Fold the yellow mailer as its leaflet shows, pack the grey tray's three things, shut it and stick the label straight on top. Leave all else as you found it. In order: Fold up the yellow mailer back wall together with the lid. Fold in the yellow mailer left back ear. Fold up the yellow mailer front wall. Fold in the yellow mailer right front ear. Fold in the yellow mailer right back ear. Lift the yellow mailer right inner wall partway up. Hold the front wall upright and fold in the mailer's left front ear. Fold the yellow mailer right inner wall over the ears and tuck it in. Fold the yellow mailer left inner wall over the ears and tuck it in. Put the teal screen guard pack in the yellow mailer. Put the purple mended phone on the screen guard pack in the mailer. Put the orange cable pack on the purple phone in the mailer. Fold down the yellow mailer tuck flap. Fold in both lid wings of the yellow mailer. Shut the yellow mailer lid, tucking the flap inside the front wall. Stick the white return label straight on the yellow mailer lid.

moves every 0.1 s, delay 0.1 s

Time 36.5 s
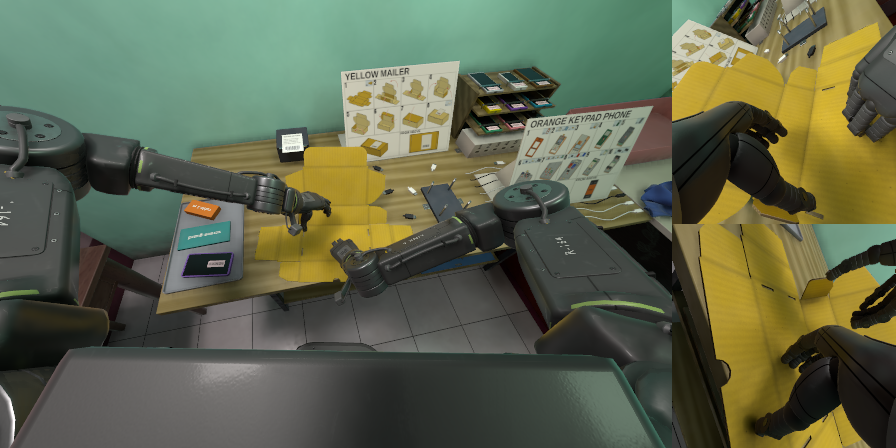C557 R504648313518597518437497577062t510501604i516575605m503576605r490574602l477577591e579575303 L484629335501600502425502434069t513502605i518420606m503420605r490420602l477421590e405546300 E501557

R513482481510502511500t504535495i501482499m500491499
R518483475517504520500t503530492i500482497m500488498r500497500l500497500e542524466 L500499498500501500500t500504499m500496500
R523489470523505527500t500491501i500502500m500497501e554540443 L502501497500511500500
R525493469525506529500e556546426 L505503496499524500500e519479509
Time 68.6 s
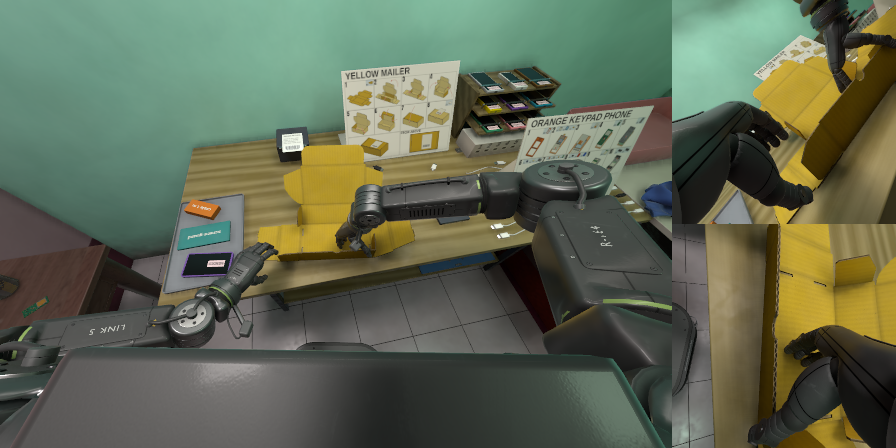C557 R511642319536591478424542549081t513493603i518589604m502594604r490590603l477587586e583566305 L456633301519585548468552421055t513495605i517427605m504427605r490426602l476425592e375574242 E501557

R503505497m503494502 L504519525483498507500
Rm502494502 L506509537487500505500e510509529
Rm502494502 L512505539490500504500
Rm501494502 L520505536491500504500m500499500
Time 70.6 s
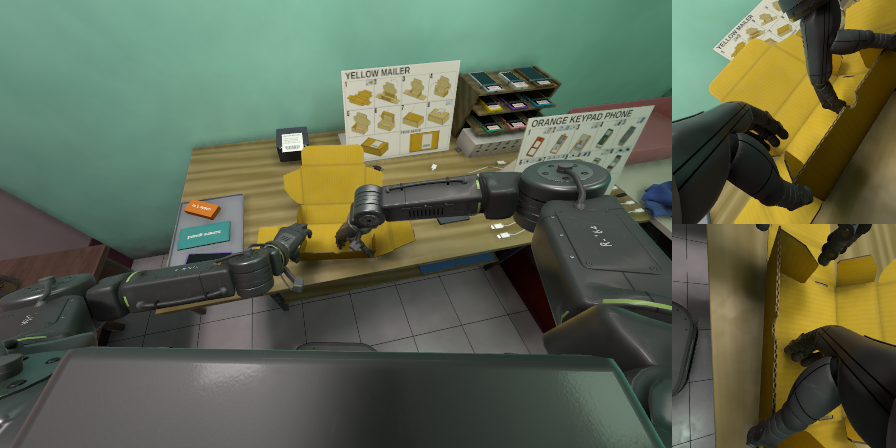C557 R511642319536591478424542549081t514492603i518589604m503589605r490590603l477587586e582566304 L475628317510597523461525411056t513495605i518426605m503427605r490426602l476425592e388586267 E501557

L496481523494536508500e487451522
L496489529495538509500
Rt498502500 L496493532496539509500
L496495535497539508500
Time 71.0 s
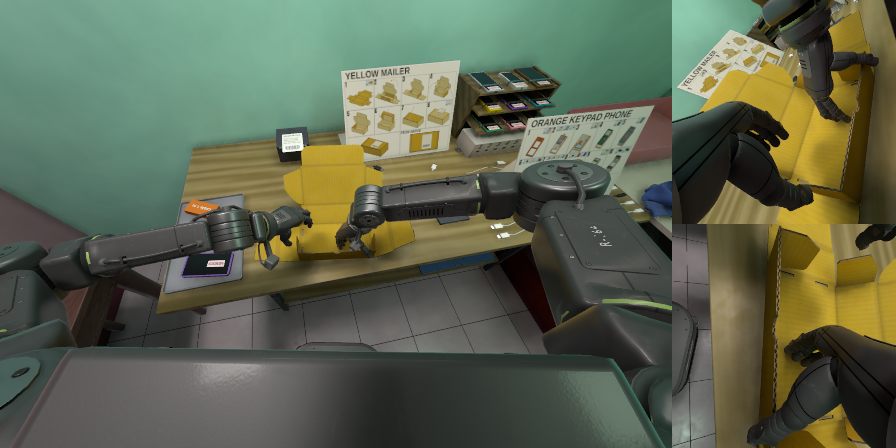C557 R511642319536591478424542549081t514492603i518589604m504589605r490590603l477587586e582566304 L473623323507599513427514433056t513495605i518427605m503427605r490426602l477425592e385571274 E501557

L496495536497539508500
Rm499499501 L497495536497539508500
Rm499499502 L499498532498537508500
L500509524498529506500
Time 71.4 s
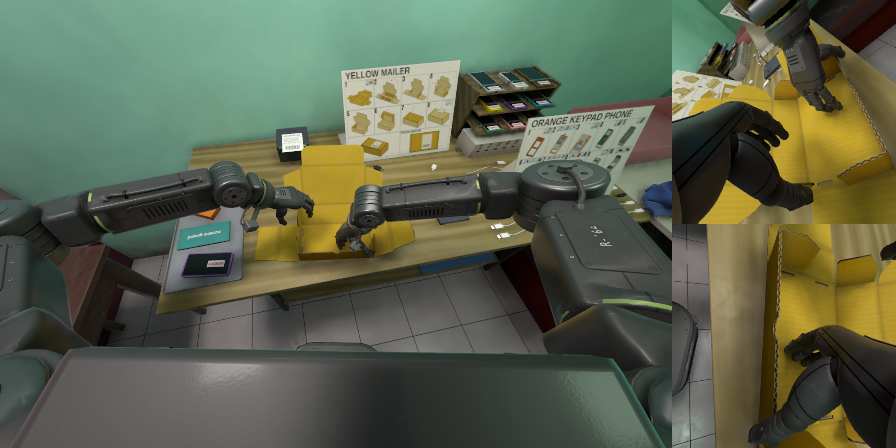C557 R511642319536591478424542549081t513493603i518589604m504589605r490590603l477587586e582566304 L471622334502600507406505466056t513495605i518427605m503427605r490426602l477425592e389565283 E501557

L501518515499520504500
L500517507
hold
hold
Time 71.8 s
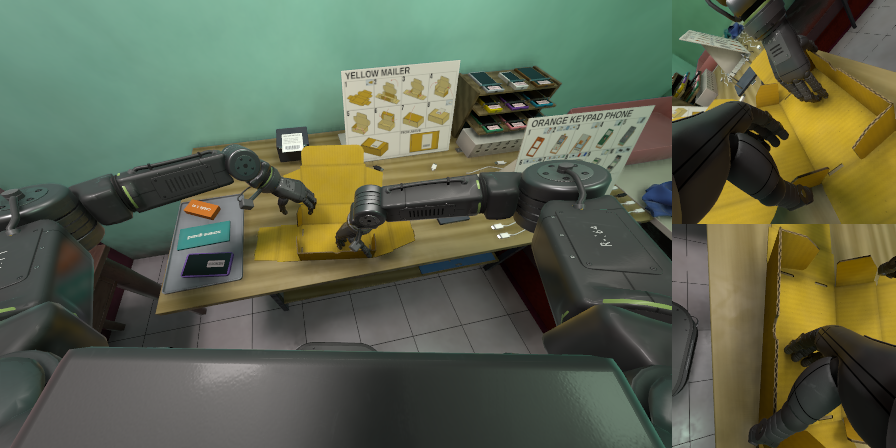C557 R511642319536591478423542549081t513493603i518589604m503589606r490590603l477587586e582565304 L471626340499600505400499493056t513495605i518427605m503427605r490426602l476425592e396567289 E501557

hold
Rt499501500
Rm499500500
Rt500501500 L502500500
L503500500
hold
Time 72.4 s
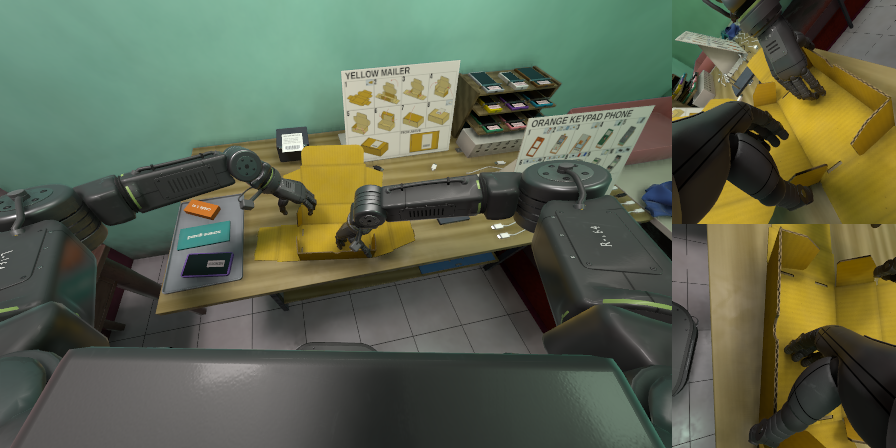C557 R511642319536591478423542549081t513494603i518589604m503589605r490590603l477587586e583566304 L471627340498600505400499493056t513495605i518427605m503427605r490426602l476425592e396567290 E501557

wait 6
Rm499500502
hold
hold
hold
hold
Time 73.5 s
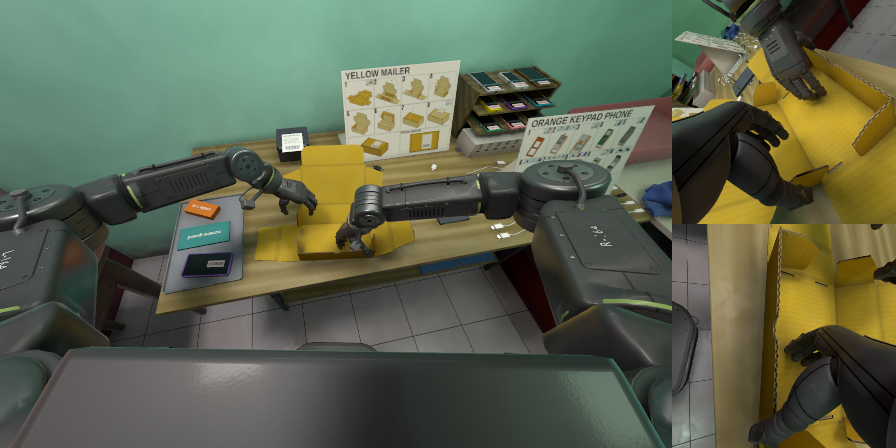C557 R511642319536591478423542549081t513494603i518589604m503589605r490590603l477587586e582565304 L471627341498600505400499493056t513495605i518427605m503427605r490426602l477425592e396567290 E501557

hold
Rm499501500
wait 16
R504505498499498498500m499501501 L500505499501500500500t500496500i500504500m500504500r500504500l500505500
R504505499499496498500 L499509499502500500500t500495500i500505500m500505500
R505505499499494498500 L499513499503500500500m500505500r500505500l500505500
R505504500498494499500 L499514499503500500500t500496500i500505500m500505500r500505500l500505500
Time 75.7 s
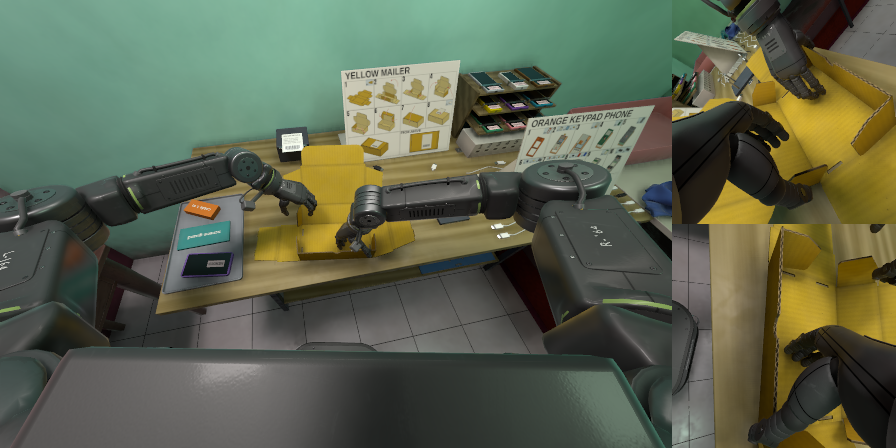C557 R511642319537591479422542547081t514494603i518589604m503590605r490590603l477587586e582565304 L471629341498600507400499493048t513492605i518430605m504430605r490429602l477430592e396568289 E501557

L499515499503500500500t500496500i500505500m500505500r500505500l500505500
L498515499504500501500t500496500i500505500m500505500r500505500l500505500
L498514499504499501500t499496500i500505500m500505500r500505500l500505500
R504505498499500498500m500502501 L499513499t499496500i500505500m500505500r500505500l500505500
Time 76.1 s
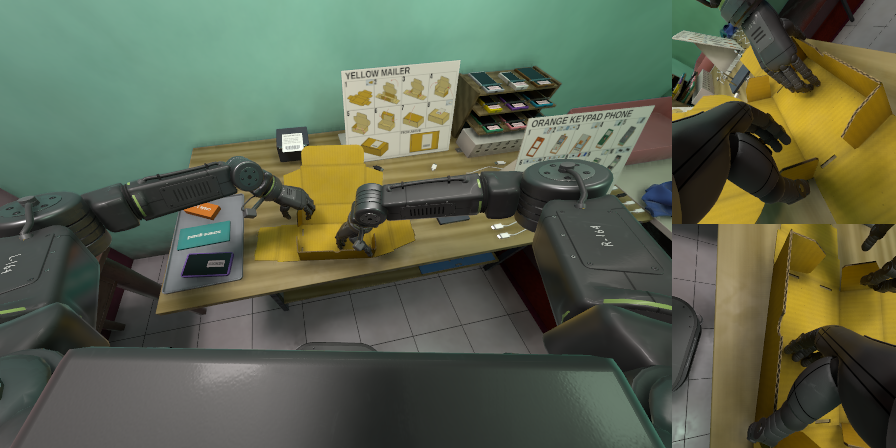C557 R512642319537591480420542543081t515494603i518589604m503589605r490590603l477587586e583565304 L470633340498600510400499493040t513488605i518435605m504435605r490435602l477435592e396570288 E501557

Rt497500500 L500509499502499500500t500496500i500505500m500505500r500506500l500505500
Lt500495500i500505500m500505500r500506500l500505500
R503505498 Lt500495500i500505500m500505500r500506500l500505500
Lt500495500i500505500m500505500r500506500l500505500
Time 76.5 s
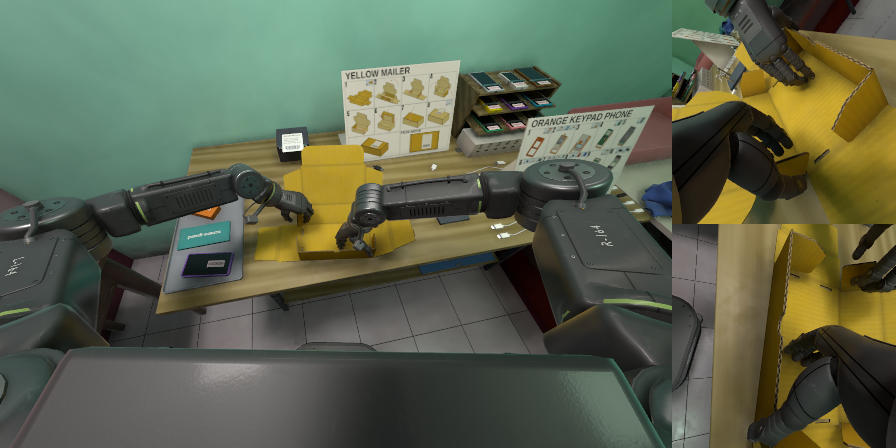C557 R512642319537591481420542543081t514494603i518589604m503590605r490590603l477587586e583565304 L470636341498599513400499492028t513483605i518442605m504442605r490442603l476442592e396571288 E501557

Rt497501500 Lt500495500i500506500m500505500r500506500l501505500
Lt500495500i500506500m500505500r500506500l501505500
Rt497501500 Lt500495500i500506500m500505500r500506500l500505500
Rt497500500 Lt500495500i500506500m500505500r500506500l500505500
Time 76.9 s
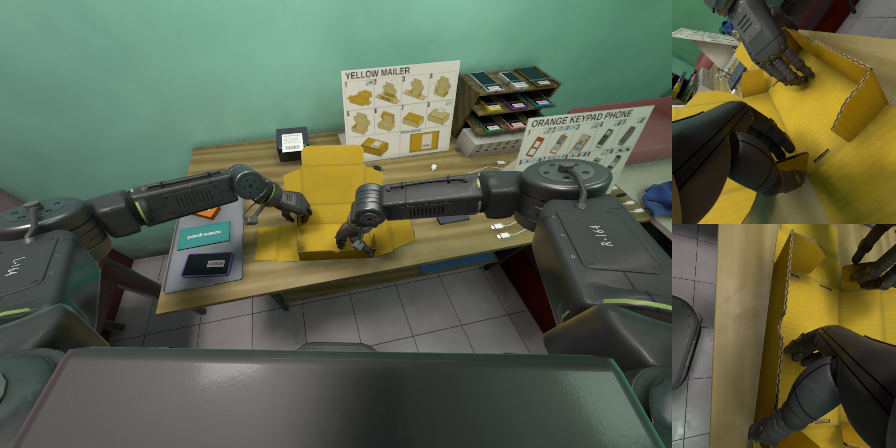C557 R512642319538591481420542543081t514495603i518589604m503589606r490590603l477587586e583565304 L470637340498599513400499492017t513478605i518448606m504447605r490448603l477447592e396571288 E501557

Lt500494500i500506500m500505500r500506500l500505500
Lt500494500i500506500m500505500r500506499l500505500
Lt500494500i500506500m500505500l500505500
L500500499502500500500t500497500m500505500r500501499
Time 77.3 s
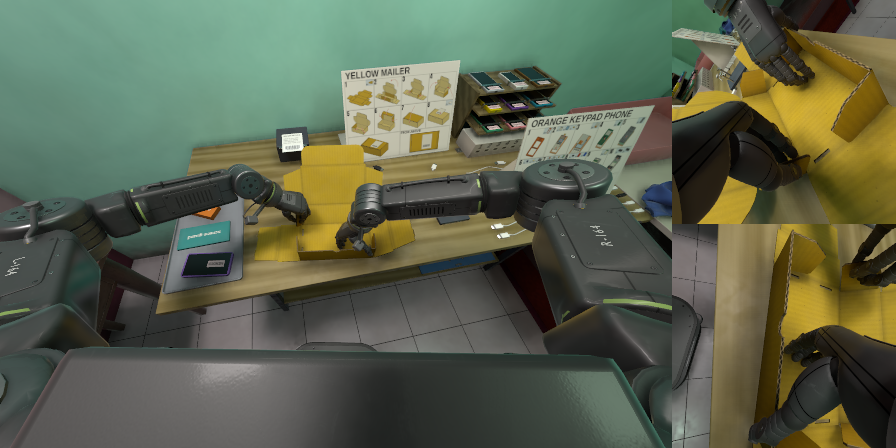C557 R512642319538591481420542543081t513494604i518589604m503589606r490590603l477587586e583565304 L470636340498599513400499492004t513471605i518455606m504454605r490455603l477454592e396571288 E501557

L500503494510500501500t501488496i499506497m500502499r500502499l500504500
Rm500502500 L501505489520500501500t502477490i499510495m500504497r500504498
L502508484528500502500t504469483i499513492m500505495
L503509482531501501500i499512493r501505498l501502499
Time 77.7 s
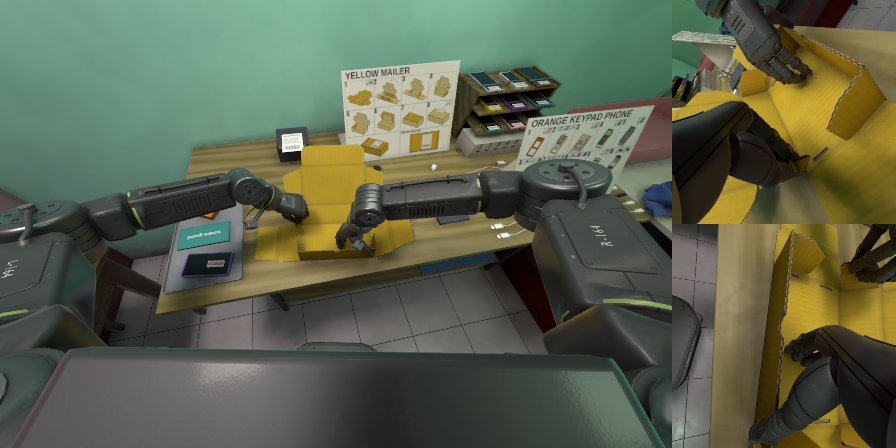C557 R512642319538591481420542543081t513494604i518589604m503589606r490590603l477587586e582565304 L469637340497598522400498492000t512470605i517460605m504456605r489456602l476457592e393571285 E501557

Rm500502500 L503511482532501501500t505469484i498515493m501507497l502502499
L503513483532501500500t505471485i499517492m501508497
L502514485532500501500
L502515486531500501500
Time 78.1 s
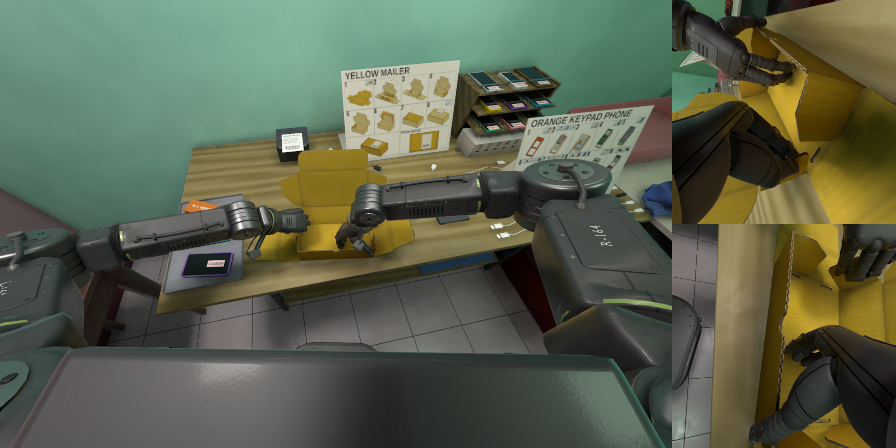C557 R512642320538591480420542543081t513494604i518589604m503590605r490590603l477587586e582565305 L470640335495584555400499493000t513467604i518458605m504456604r490456602l476458592e389578276 E501557

Rm501502501 L501514490525500504500
L500513493518500507500
Rt499500500
L500505498505499504500
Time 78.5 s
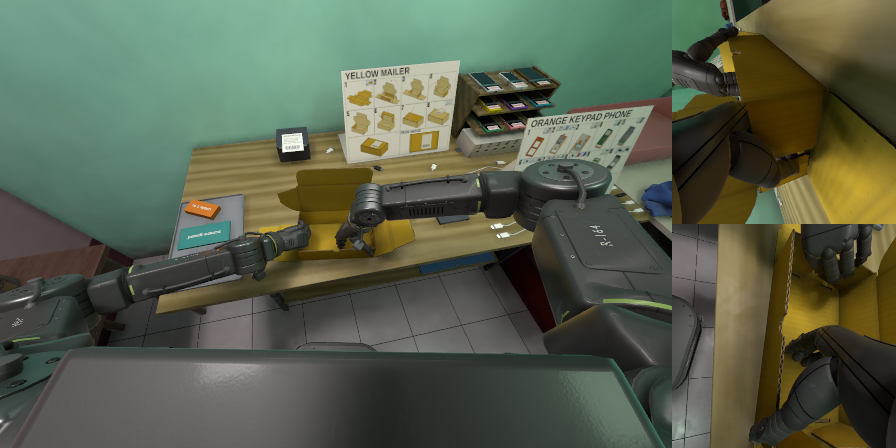C557 R512642320538591480420542543081t513494604i518589604m503590605r490590603l477587586e582565305 L471644332492562578400496493000t513468604i517458605m504457604r490457602l477459592e390592263 E501557

L500503500
hold
hold
hold
hold
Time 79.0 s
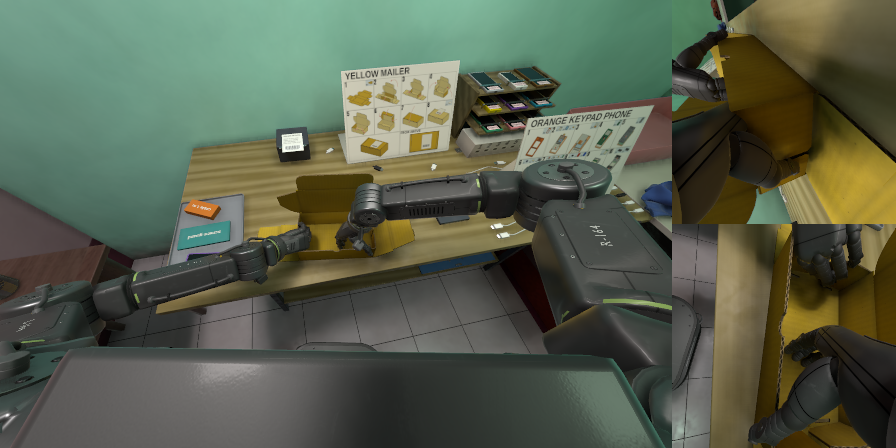C557 R512642320538591481420542543081t513494604i518589604m503590605r490590603l477587586e582565305 L471644332491560579400494492000t513468604i517458605m504457604r490457602l477459591e390592263 E501557

hold
Rm500501501
R503504498
R503489497498501499500 Lt504471485i498518491l500501500
R502471495499503499500
R499455496502506502500t499499500
R495449496506508506500t500496500m500499499e515475497
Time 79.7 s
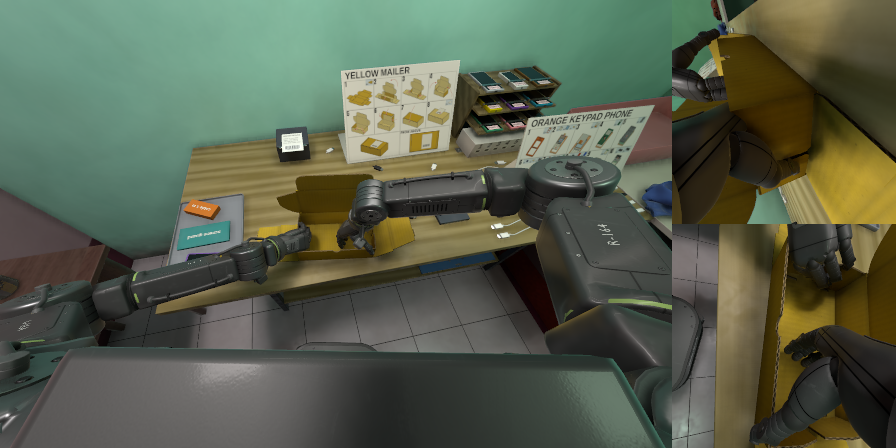C557 R512637319538590479421543544081t512494604i518589604m503591606r490590603l477587586e583564304 L471644332491560579400494492000t513468604i518458605m504457604r490457602l476460592e390592262 E501557

R493460499513510513500t501496500
R490475501519512520500
R488489503524513525500t501499500
R486495504527513528500
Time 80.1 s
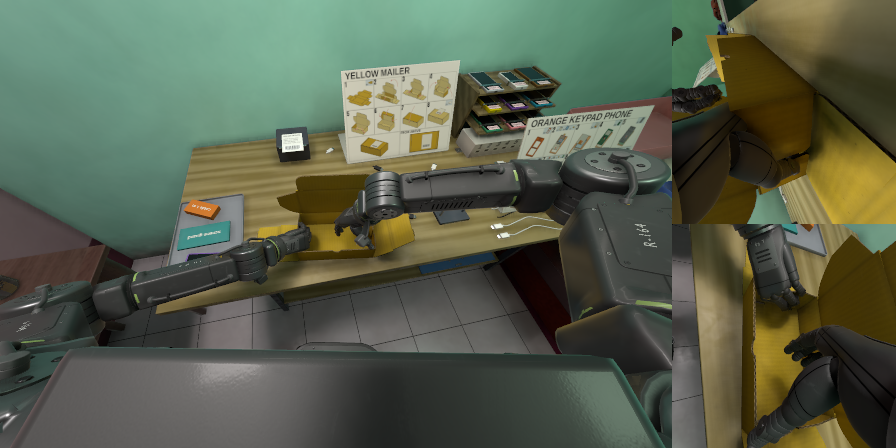C557 R508625319517598493423518561081t513490603i518589604m503590605r490590603l477587586e592560300 L471644332491560579400494492000t513468604i518458605m504457604r490457602l476460592e390592262 E501557

R485497504528513528500
R485497504528513529500
R485498504528514529500
R485498504528514529500
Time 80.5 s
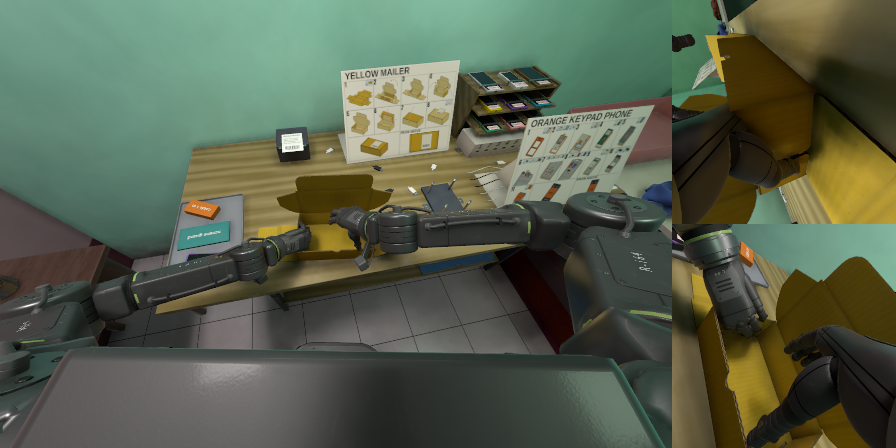C557 R503624322490597520432478570081t513490603i518589604m503590605r490590603l477587586e597571294 L471644332491560579400494492000t513468604i518458605m504457604r490457602l476460592e390592262 E501557

R487498509526513526500
R489498516521510521500e493540476
R492497525514506514500e491521491
R495497532508503507500e491506504 Lm500506497l502501499
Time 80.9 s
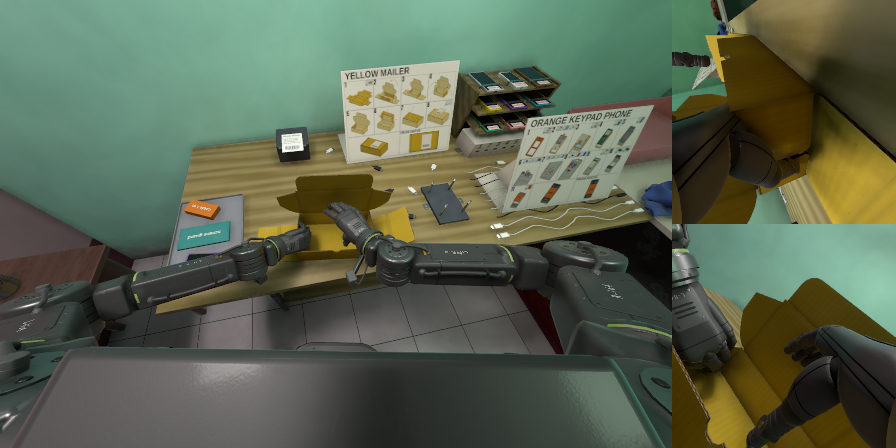C557 R498622327468582547453443567081t513490603i518589604m503590605r490590603l477587586e598588283 L471644332491560579400494492000t513468604i518458605m504457604r490457602l476460592e390592263 E501557

R497496536e491496511
R498495537e492492514
R499495528
Rr499503499
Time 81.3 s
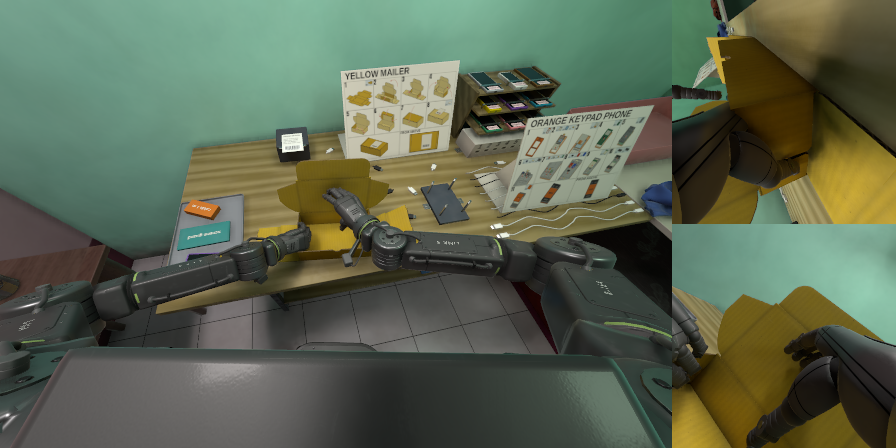C557 R497621338466579551456438565081t513490603i518589604m503590605r490588603l477587586e595589285 L471644332490560579400494492000t513468604i518458605m503457604r490457602l477460591e390592263 E501557

R505494495 Ll501500500
R512491476
R518488462r498503498
R520486457
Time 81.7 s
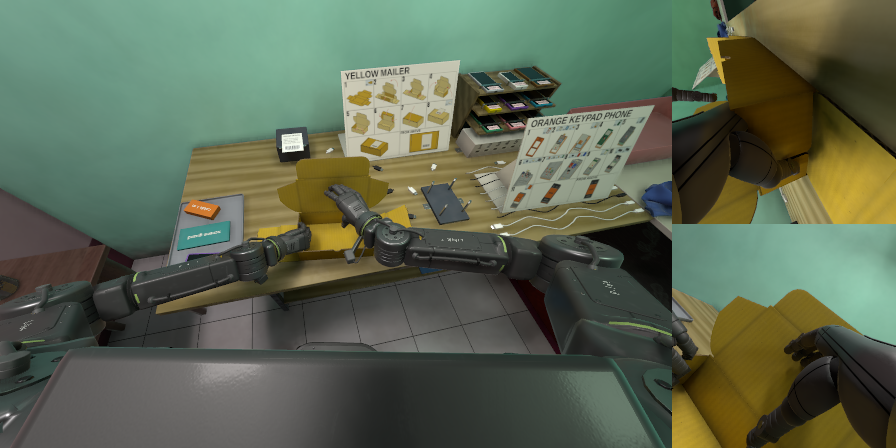C557 R500618335466579551456438565081t513490603i518589604m503590605r490591602l477587586e599587283 L471644332490560579400494492000t513468604i518458605m503457604r490457602l477460591e390592262 E501557

R515489466r500501500e519494484
Rr501499501
R503498492
Li497519490l499500500
